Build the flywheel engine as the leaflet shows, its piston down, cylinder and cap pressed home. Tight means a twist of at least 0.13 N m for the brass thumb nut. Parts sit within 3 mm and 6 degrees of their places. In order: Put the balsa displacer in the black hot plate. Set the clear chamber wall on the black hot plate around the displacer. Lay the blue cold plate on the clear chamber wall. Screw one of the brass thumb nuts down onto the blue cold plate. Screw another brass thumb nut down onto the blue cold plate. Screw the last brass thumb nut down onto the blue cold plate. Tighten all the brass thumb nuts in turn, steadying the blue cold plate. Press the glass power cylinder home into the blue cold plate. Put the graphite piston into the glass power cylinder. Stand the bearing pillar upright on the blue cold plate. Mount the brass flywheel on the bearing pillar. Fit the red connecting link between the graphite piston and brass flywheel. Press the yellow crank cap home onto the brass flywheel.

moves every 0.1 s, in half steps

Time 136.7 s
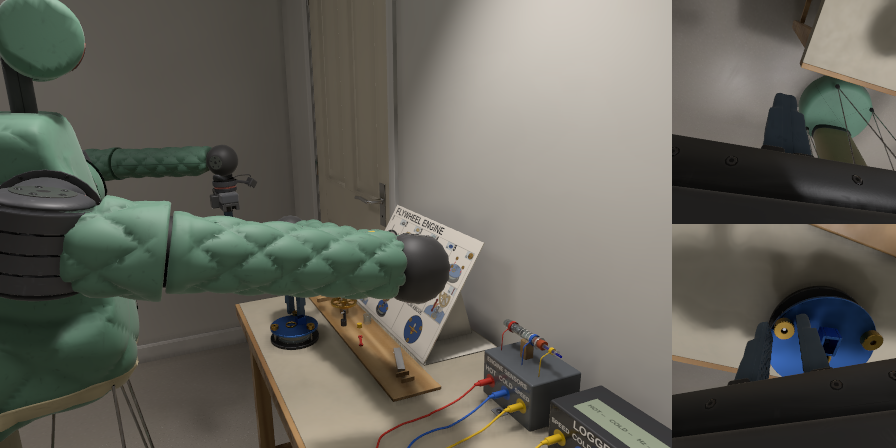C515 R467645559500600500578500437026e528575449 L418605614501600500540500408000e293551635

R498498496 Le511484506
Le510478506
hold
hold
L498494496500500500500e510488506
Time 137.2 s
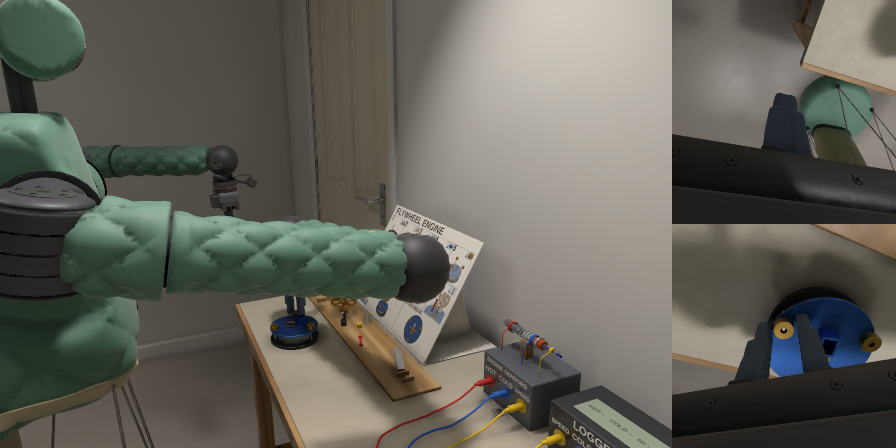C515 R467645559500600499579500438026e528575449 L418605614500600500540500409000e293549636

Le510484506
hold
Le511488504
hold
hold
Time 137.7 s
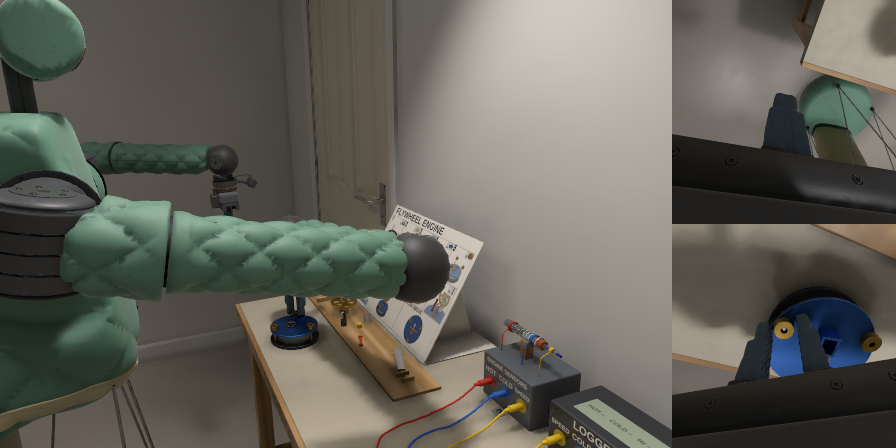C515 R467645559500600499578500438026e528575449 L417605614500600500540500408000e293545636

Re496506506 L501496497e509490505
Le510486502
hold
Le508492503
hold
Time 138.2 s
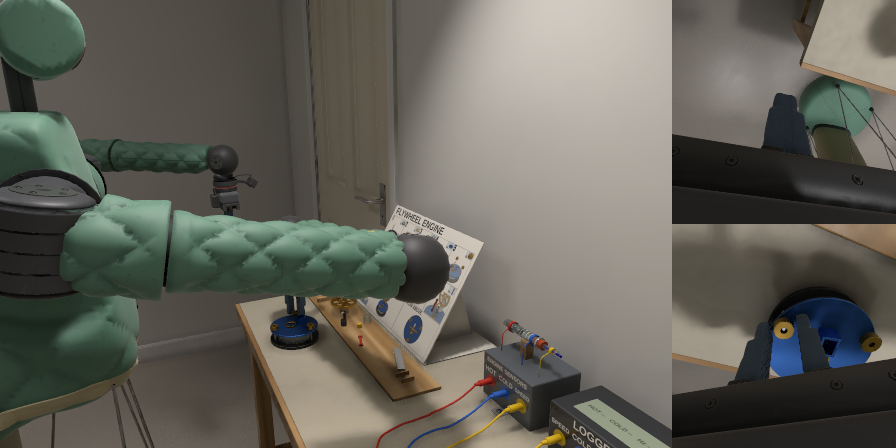C515 R467645559500600499578500438026e527575449 L418605614500600500540500408000e294543636

Re497502508 Le508488503
hold
Le508490503
hold
Le508490503
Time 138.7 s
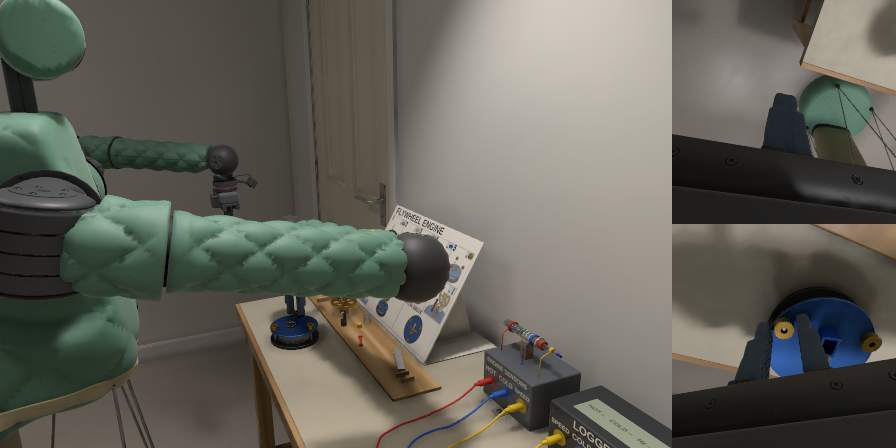C515 R467645559500600499578500438026e528575449 L418605614500600500540500408000e294540636

hold
Le511492504
L499496498
Le508488503
R499498498
